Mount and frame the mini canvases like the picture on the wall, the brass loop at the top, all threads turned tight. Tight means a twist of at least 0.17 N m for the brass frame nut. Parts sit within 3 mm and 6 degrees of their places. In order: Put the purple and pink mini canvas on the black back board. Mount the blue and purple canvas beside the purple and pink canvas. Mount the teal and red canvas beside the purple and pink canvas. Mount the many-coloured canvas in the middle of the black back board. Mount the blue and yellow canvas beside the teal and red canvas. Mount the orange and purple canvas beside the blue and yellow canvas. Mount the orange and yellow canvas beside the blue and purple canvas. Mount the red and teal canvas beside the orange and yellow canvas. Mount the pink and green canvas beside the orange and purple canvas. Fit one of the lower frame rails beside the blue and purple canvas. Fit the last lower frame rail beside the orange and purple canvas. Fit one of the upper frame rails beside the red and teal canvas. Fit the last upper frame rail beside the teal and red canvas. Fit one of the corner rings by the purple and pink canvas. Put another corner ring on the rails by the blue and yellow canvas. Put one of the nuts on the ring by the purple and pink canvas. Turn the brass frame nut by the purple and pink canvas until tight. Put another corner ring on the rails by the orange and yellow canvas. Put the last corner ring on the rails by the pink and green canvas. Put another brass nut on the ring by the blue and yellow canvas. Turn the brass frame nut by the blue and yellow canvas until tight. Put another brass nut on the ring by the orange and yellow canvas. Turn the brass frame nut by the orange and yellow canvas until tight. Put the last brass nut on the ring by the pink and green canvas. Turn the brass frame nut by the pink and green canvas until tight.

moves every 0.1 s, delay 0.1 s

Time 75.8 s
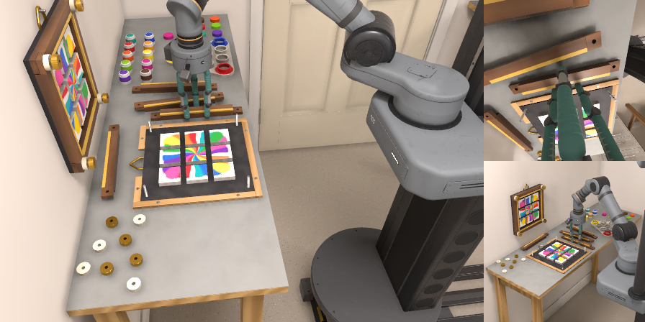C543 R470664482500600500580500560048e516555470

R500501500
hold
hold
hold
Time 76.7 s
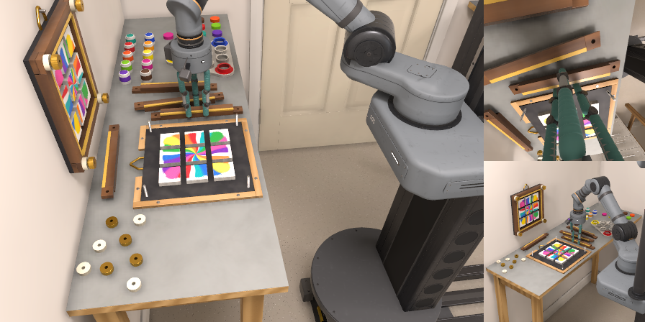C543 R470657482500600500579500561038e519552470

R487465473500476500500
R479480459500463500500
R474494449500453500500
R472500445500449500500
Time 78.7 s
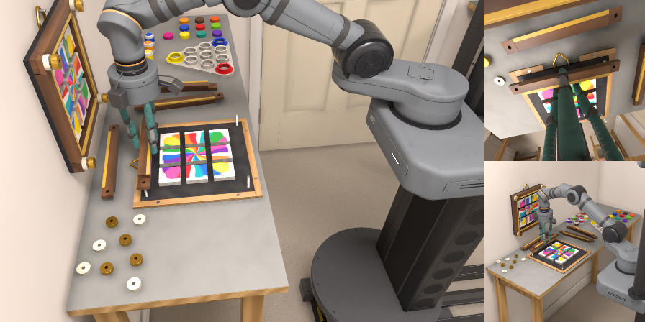C543 R445653434500600500440500580038e502564440

R500506500
R500506500
R500505500
R500504500
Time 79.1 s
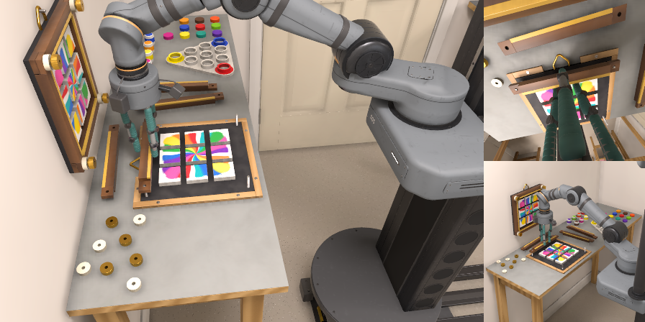C543 R445656434500600501439500580038e502565440

R500505500
R500505500
R500505500
R500506500
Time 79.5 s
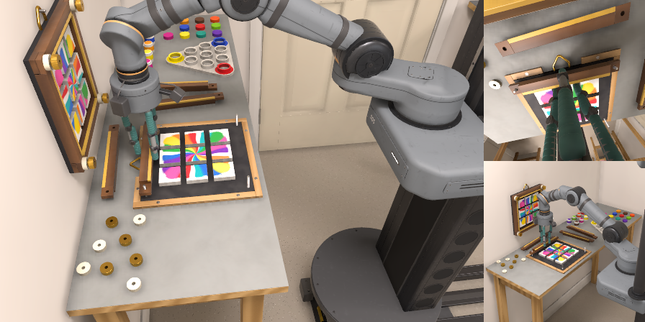C543 R445658434500600500440500580038e501566440

R500506500
R500505500
R500505500
R500505500
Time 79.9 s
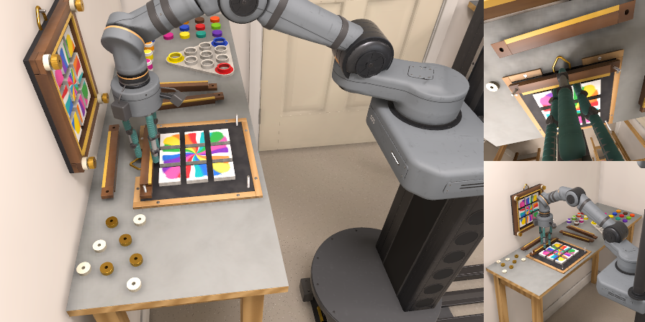C543 R445661434500600500440500580038e501567440

hold
hold
hold
R500500500500500500510
R500500500500501500506
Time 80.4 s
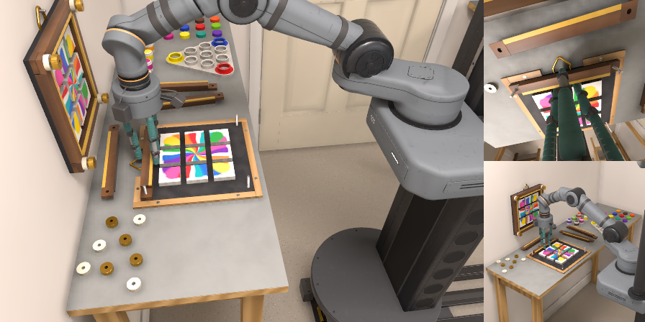C543 R445661434500600500440500580039e501568440

hold
R500500500500500500500
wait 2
R500486502500501500500
R501473507500504500500
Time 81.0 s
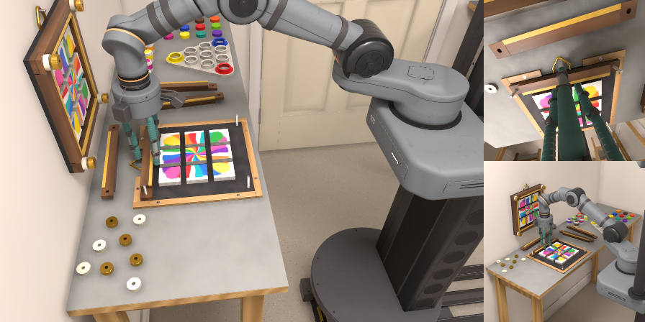C543 R445661434500600500440500580044e501567440

R502477526500515501500
R503490545501526501500
R503498556500532501500e506498534
R503500557500533501500e507500535
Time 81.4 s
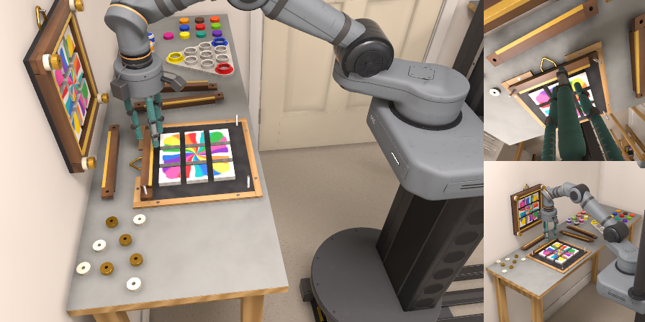C543 R446653448499600501465498593044e504563450

R504500557500533501500
R504500557500534502503
R503500557500534502500
R503500557500533502500
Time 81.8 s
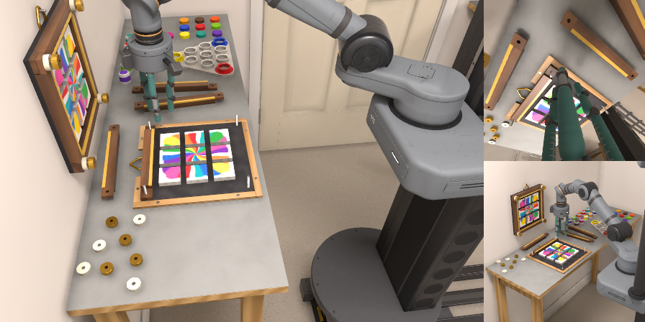C543 R448653473497600502516498599046e507563464

R503500557499533502500
R503500557499533502500
R504500557499533502500
R503502554500531502500
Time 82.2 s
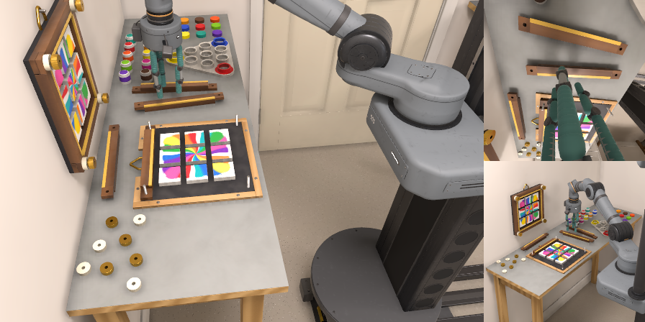C543 R450653498495600502562501578047e508569478

R501512540500523502500
R499520523500513501500
R498515510501505501500
R498505502501501501500
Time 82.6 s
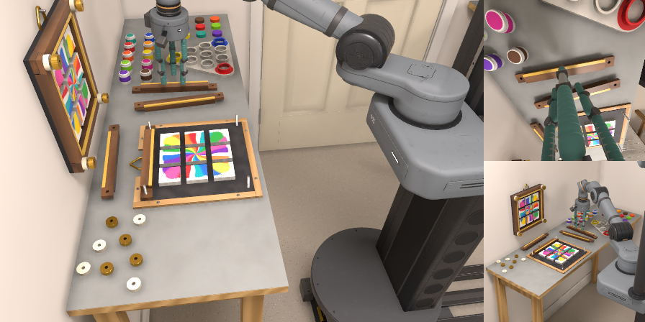C543 R451659514494600503583503556047e507577484

hold
hold
R501502500
R502504500
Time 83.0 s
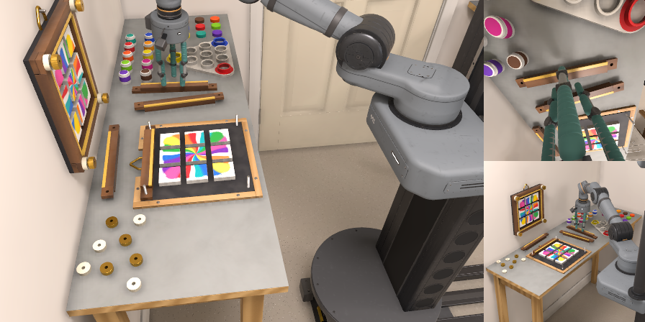C543 R451659514493600504583503556047e507576484

R502504500
R500505500
R499507500
R499508500
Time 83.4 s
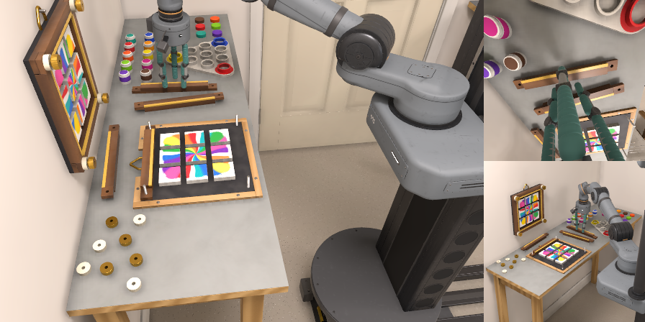C543 R451661514494600504583503556047e507576484

R500507500
R500505500
hold
hold
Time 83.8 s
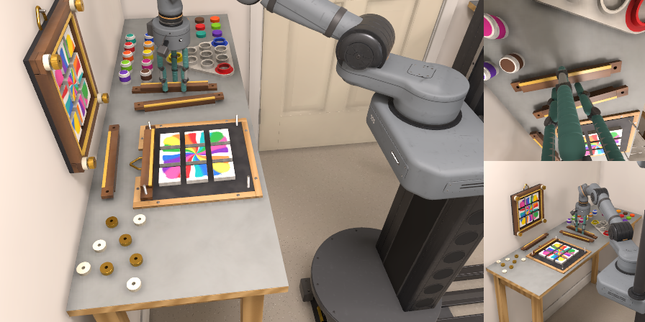C543 R451664514494600504583503556047e507577484

R500500500500500500481
hold
hold
hold
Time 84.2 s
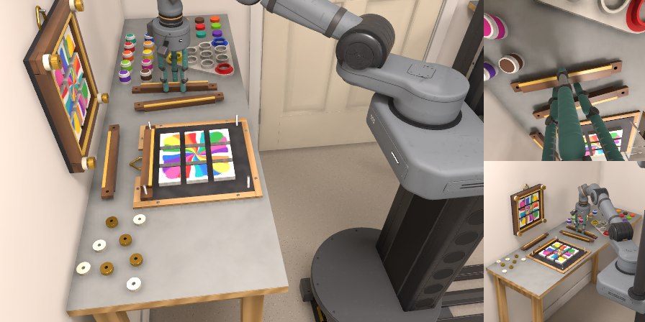C543 R451664514494600504583503556039e507577484

hold
hold
hold
hold
R501486500
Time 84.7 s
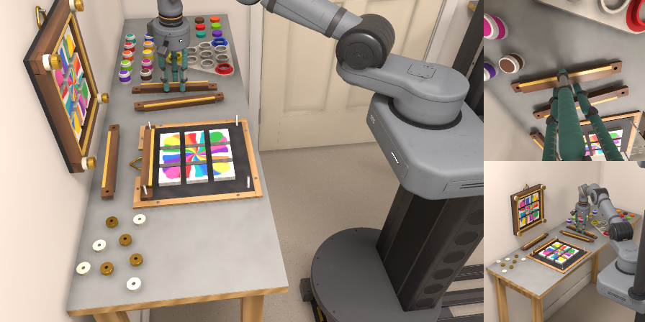C543 R451664514494600504583503556038e507577484

R502470498500499500500
R508462491500495499500
R514464482500490499500e515467493
R523477470500482498500e523460489
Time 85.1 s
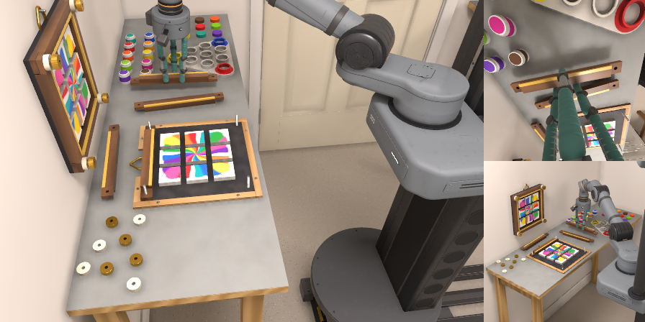C543 R454650510493600504578503563038e511566482

R532491460500474498500
R535498454499470498500
R535499451499470498500
R536500451499469498500
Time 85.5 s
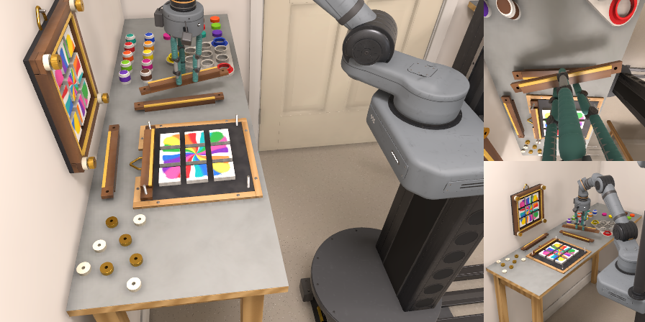C543 R466647493494600502550502587038e524549474

R536501452499468497500
R536500452499469498500
R535500452498469498500
R535500451498469498500
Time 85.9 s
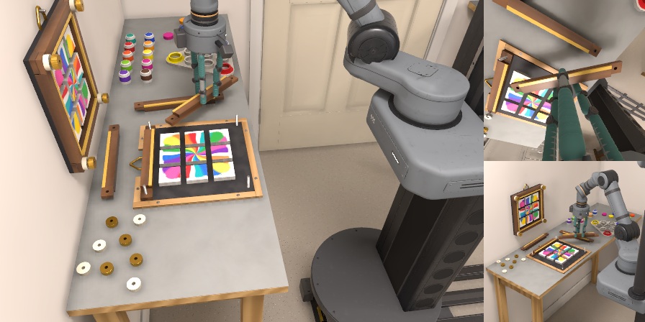C543 R481647472495600499505501600038e534540465

R535500451498469499500
R535500451498468499500
R534501453498469499500
R527506462499476500500
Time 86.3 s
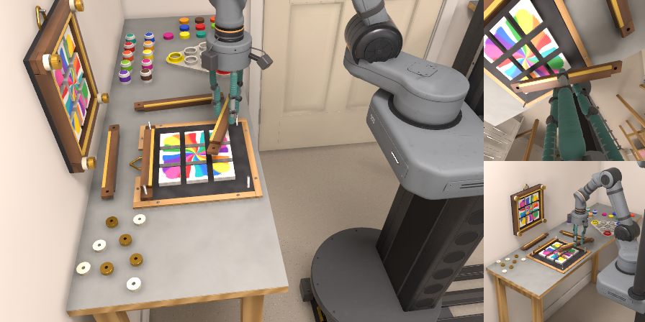C543 R496647451498600496458503591038e544534456

R518512474499484500500
R508510487499492499500
R501504496499497499500
R500500499
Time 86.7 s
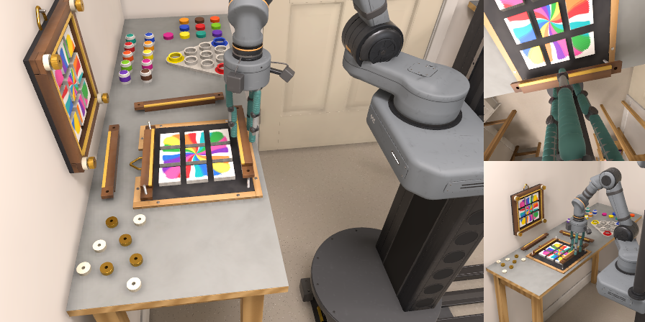C543 R503651441499600495440504580038e544534453

hold
hold
R500501501
R500503502500500501500
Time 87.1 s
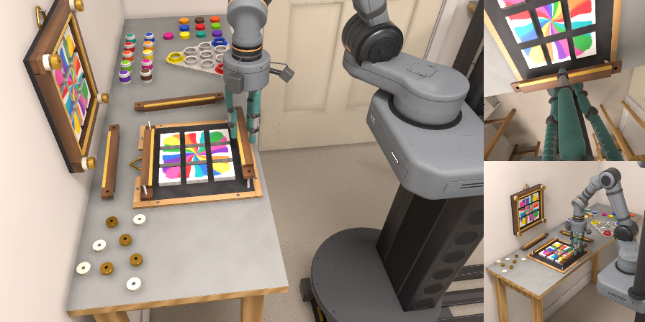C543 R503651441499600494440504580038e544534453

R500505502
R500505501
R499505500
R500500500
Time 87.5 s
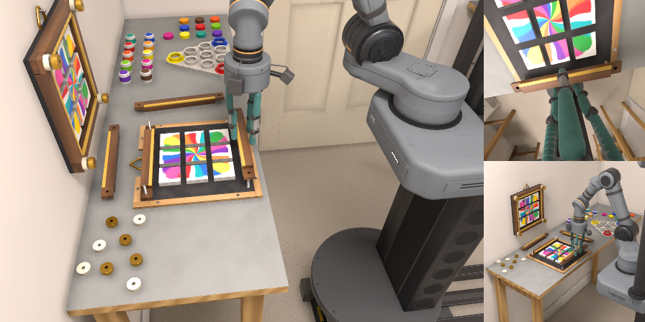C543 R503653441498600494440504580038e543535453

hold
hold
hold
hold
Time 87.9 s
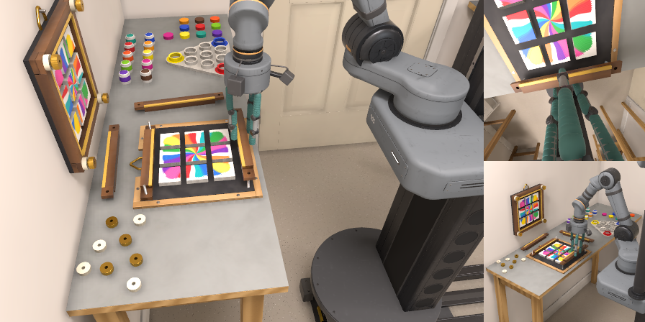C543 R503653441498600494440504580038e543535453

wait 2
R499498501
R499497501
R500497501
hold
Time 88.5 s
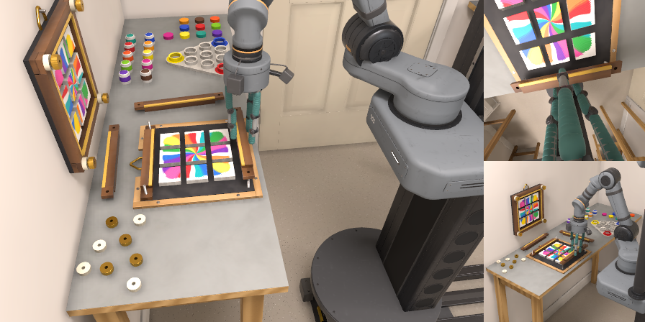C543 R503652442498600494440503580038e544535454

R500501500
R500504500
R500505500
R500500500
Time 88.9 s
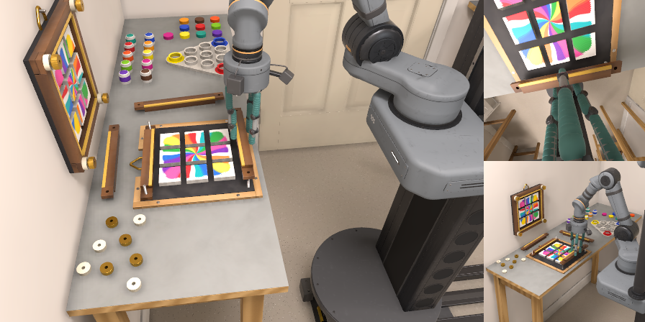C543 R503652442498600494440503580038e543535454

hold
hold
hold
hold
hold
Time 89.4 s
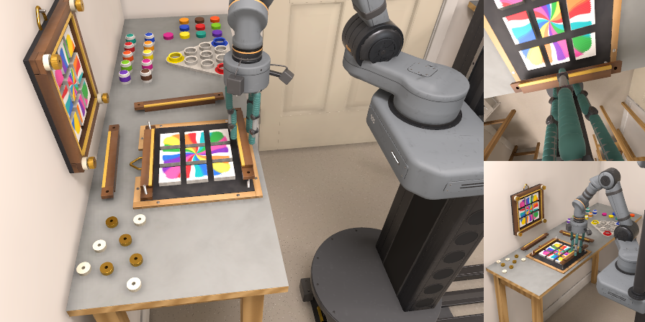C543 R503652442498600494440504580038e543535454

hold
R500499500
hold
R501498499
R501498498
R501500498
R500503499
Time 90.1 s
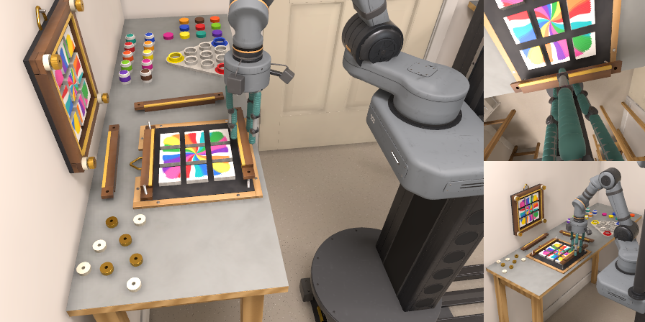C543 R503652441498600494440503580038e544534453

R500505500
R500506500
R500506500
R500505500
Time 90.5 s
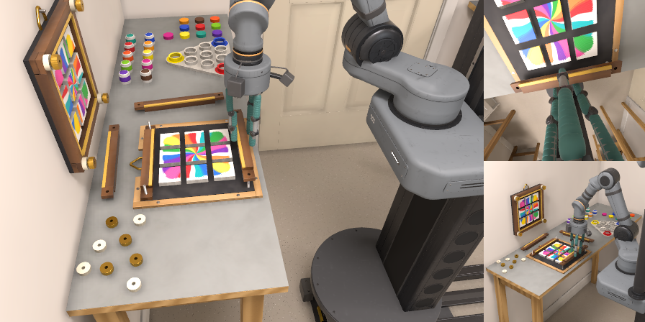C543 R503654441498600494439504580038e542535453

R500505500
R500505500
R500505500
R500506500
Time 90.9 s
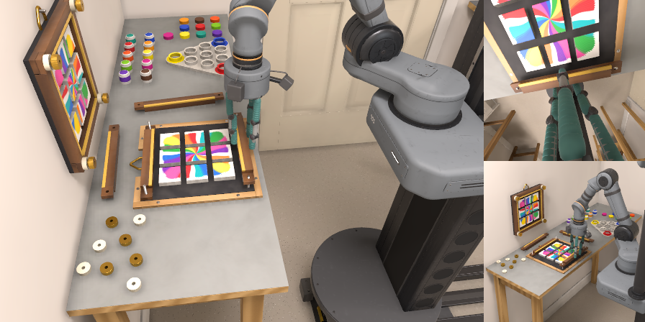C543 R503656441498600494440504580038e540536453

R501506500
R500505500
R500505500
R500505500
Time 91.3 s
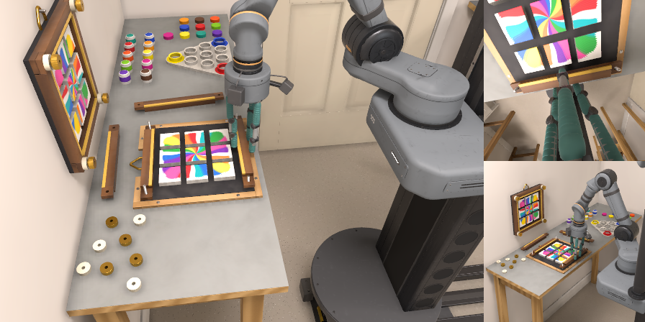C543 R503659441498600494439504579038e538537452

R500505500
R500505501
R500504501
hold
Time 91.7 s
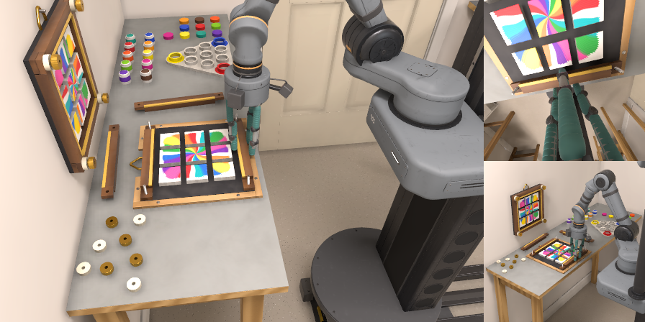C543 R503661441498600494439504579038e537538452

hold
R500500500500500500510
R500500500500500500506
hold
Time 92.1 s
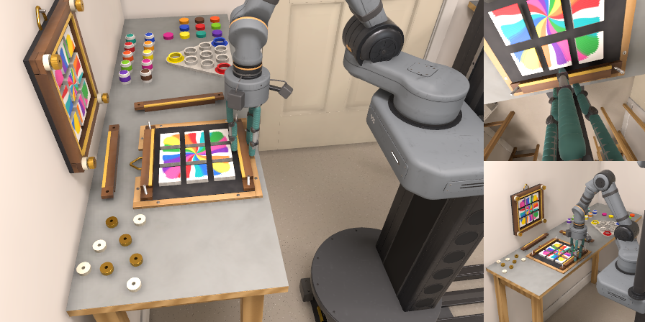C543 R503662441498600494439504579041e537538452

hold
hold
hold
R500486501
R498472504
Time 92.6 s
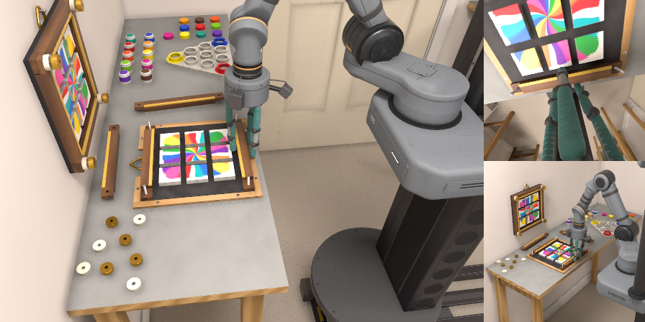C543 R503661441498600494439504579044e538537453

R488472516500503500500
R477479528501506499500
R468489538501508499500
R464497542502510499500
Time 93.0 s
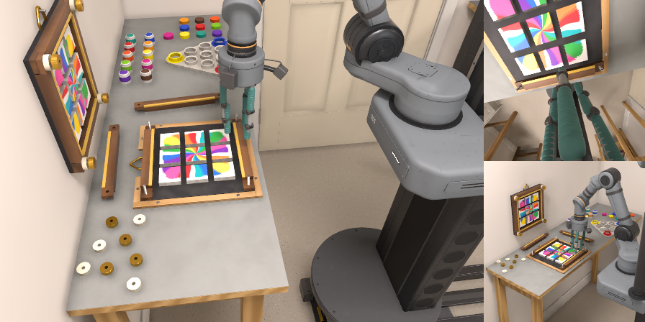C543 R496650450498600495444503583044e540536458

R463500544502510499500
R462501544502510500503
R461501544502510500500
R462500544502510500500
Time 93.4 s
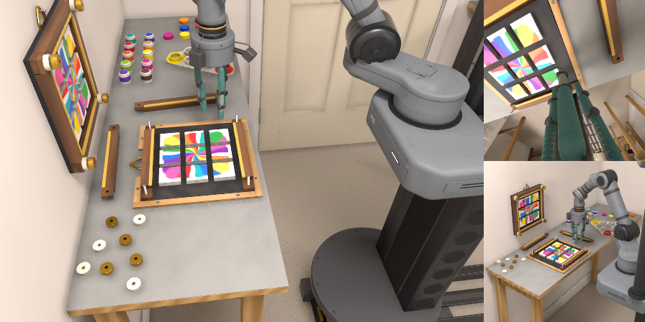C543 R480650469500600497458503591046e528544466

R462500543502510500500
R462501543502510500500
R463505542503509501500
R467510538503508501500
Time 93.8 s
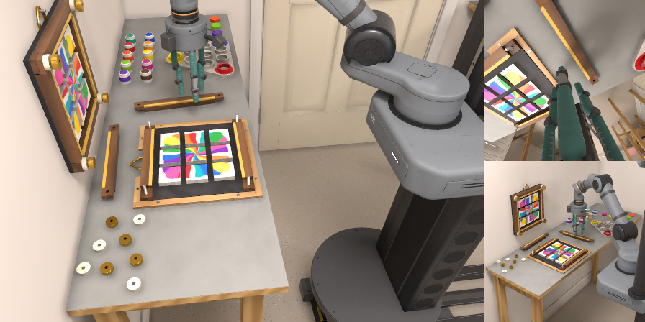C543 R464650488501600499472502596047e515557474

R478519525502505501500
R489525512501503501500
R495518503
R498506500
